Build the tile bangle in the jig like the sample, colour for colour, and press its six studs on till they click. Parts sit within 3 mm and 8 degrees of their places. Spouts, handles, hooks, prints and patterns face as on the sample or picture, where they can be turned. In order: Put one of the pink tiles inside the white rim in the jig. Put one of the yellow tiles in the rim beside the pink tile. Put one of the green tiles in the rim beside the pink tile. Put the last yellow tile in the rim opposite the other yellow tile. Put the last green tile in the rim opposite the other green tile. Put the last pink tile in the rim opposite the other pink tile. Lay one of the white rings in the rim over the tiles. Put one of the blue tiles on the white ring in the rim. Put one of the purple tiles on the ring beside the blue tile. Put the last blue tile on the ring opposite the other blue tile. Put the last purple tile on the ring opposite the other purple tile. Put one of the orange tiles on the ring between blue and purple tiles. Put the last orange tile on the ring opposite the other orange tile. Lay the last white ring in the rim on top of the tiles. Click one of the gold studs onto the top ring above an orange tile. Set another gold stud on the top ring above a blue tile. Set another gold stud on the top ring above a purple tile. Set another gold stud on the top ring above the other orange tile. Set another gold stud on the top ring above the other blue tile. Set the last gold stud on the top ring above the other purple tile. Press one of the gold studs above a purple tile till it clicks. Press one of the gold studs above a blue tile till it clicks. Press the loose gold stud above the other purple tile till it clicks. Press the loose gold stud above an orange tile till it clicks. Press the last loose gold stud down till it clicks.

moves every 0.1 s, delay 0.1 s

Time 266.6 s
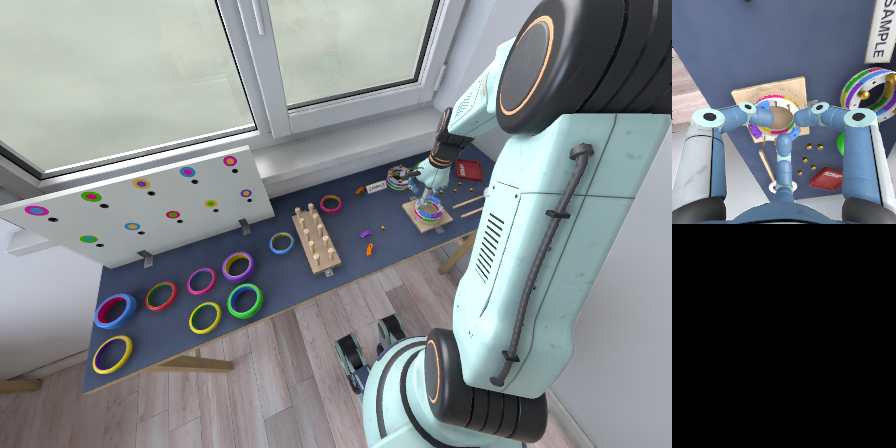C556 R567637367500600504526496596026t500479632i518510632m482510632e550519299

R451500477498474500500
R451501476498475500500
R452503477498476500500
R456507479499477500500
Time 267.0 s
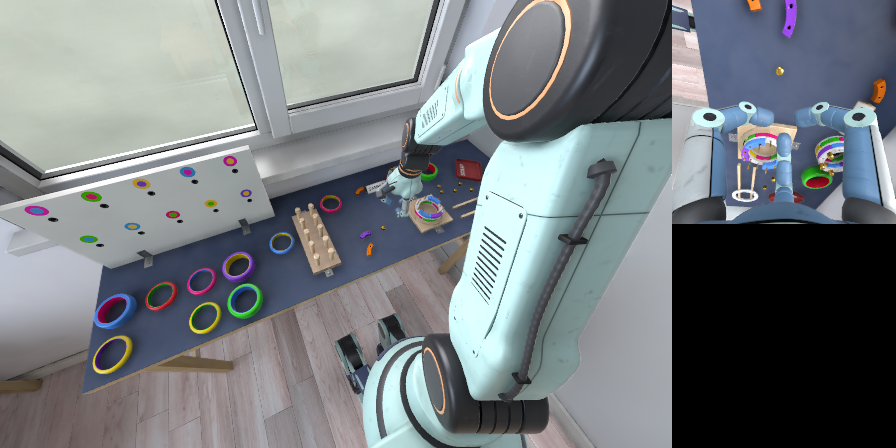C556 R545637357500600502488498599026t500479632i518510632m482510632e542515292

R461513482499480501500
R469519486499483501500
R478525490499488500500
R486527493499493500500
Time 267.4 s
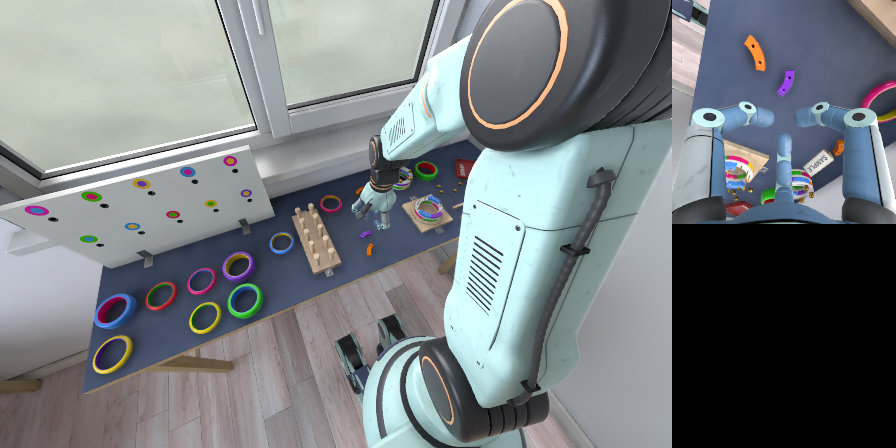C556 R528642349500600501458499591026t500479632i518510632m482510632e537515291

R493521497499497501500
R498515499500499501500
R500508499
hold
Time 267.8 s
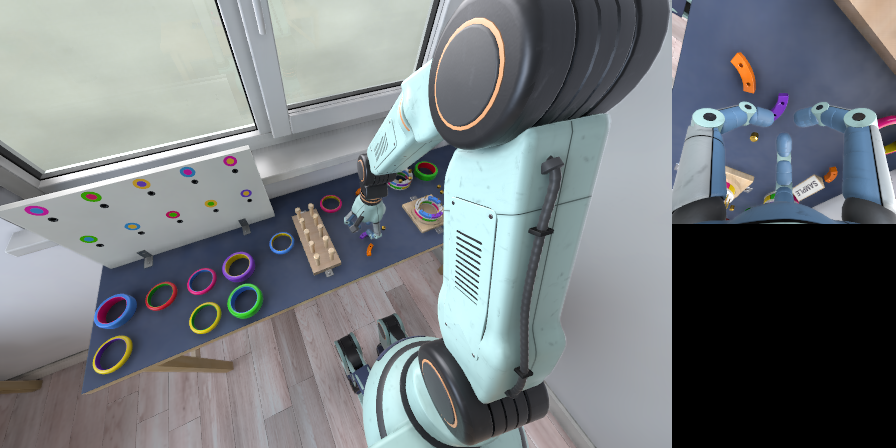C556 R524652347500600500452500587026t500479632i518510632m482510632e534519297

R500500500
hold
hold
R500504500
R500509499
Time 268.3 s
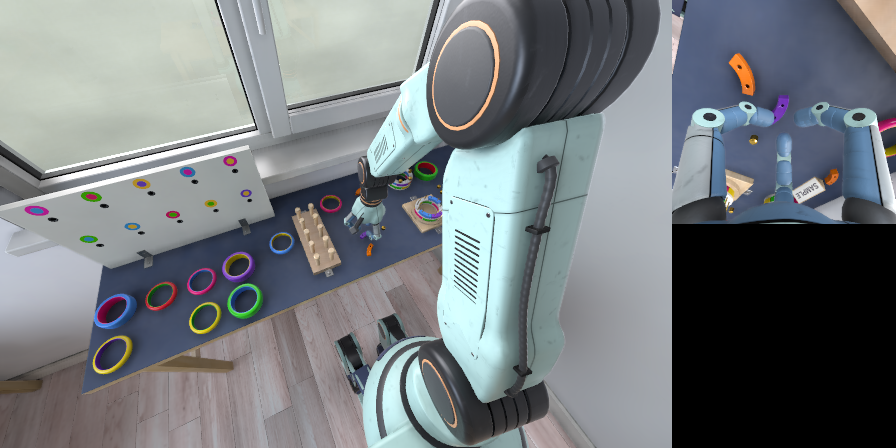C556 R524653347500600500452500588026t500479632i518510632m482510632e534519297

R500511499
R500510499
R500509500
R500507500
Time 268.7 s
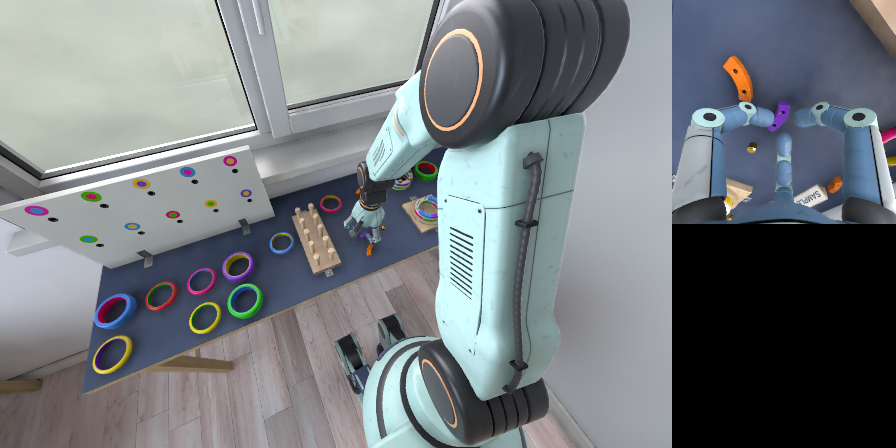C556 R524657346500600500452500588026t500479632i518510632m482510632e534521300

hold
hold
R500500500
hold
Rt500505500i496498500m504498500
